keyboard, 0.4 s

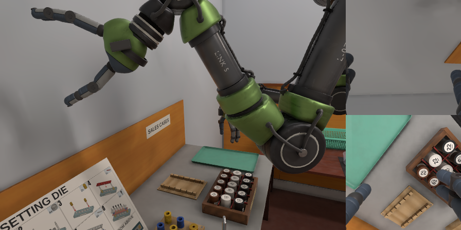R 230 392 978, 0 100 0, 32 0 -95, 89, tips 0 -54 146, 12 52 147, -12 53 146. L -198 4 408, -99 13 -3, 13 99 0, 126, tips 0 75 145, 12 -74 147, -12 -74 147. Base. Camera 604, -2 28 96, 100 6 0

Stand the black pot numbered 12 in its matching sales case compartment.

esc
